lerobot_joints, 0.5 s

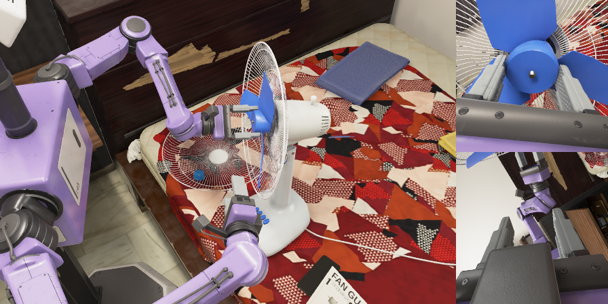R joints 108 70 67 102 13 -66 36, 497 -158 565, 3 98 -21, -32 -19 -93, 56. L joints 94 49 65 122 -32 88 48, 595 156 471, 99 2 -15, -7 -82 -57, 67. Torso joints 757. Base. Camera 452 -767 1361, 4 68 -73, 99 -13 -6
{"right_j1.pos": 107.7, "right_j2.pos": 69.6, "right_j3.pos": 67.0, "right_j4.pos": 102.3, "right_j5.pos": 12.9, "right_j6.pos": -66.1, "right_j7.pos": 35.7, "right_grip.pos": 60, "left_j1.pos": 93.8, "left_j2.pos": 48.6, "left_j3.pos": 64.7, "left_j4.pos": 122.2, "left_j5.pos": -32.3, "left_j6.pos": 87.8, "left_j7.pos": 47.7, "left_grip.pos": 72, "t1.pos": 757.0, "forward.pos": 0.0, "left.pos": 0.0, "turn_left.pos": 0.0}

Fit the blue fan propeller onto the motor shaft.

{"right_j1.pos": 107.7, "right_j2.pos": 69.4, "right_j3.pos": 67.0, "right_j4.pos": 102.2, "right_j5.pos": 13.0, "right_j6.pos": -66.2, "right_j7.pos": 35.7, "right_grip.pos": 60, "left_j1.pos": 95.2, "left_j2.pos": 48.7, "left_j3.pos": 62.9, "left_j4.pos": 123.4, "left_j5.pos": -32.8, "left_j6.pos": 88.6, "left_j7.pos": 43.3, "left_grip.pos": 61, "t1.pos": 756.8, "forward.pos": 0.1, "left.pos": 0.0, "turn_left.pos": 0.0}
